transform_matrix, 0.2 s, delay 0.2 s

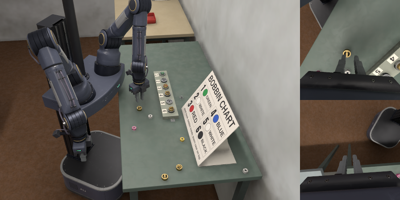R 308 -482 163, 0 0 -100, -50 86 0, 15. L 314 60 72, 1 1 -100, 45 89 1, 22. Base. Camera 889 -1094 1155, -31 70 -65, 91 41 0
right matrix: -0.864 -0.504 -0.003 0.308 -0.504 0.864 0.002 -0.482 0.002 0.003 -1.000 0.163; gripper: 0.015
left matrix: -0.892 0.451 0.006 0.314 0.451 0.892 0.007 0.060 -0.002 0.010 -1.000 0.072; gripper: 0.022
base: 0.000 0.000 0.000

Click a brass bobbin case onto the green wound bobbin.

right matrix: -0.864 -0.504 -0.003 0.308 -0.504 0.864 0.002 -0.481 0.001 0.003 -1.000 0.163
left matrix: -0.872 0.490 0.003 0.314 0.490 0.872 0.000 0.048 -0.003 0.001 -1.000 0.071
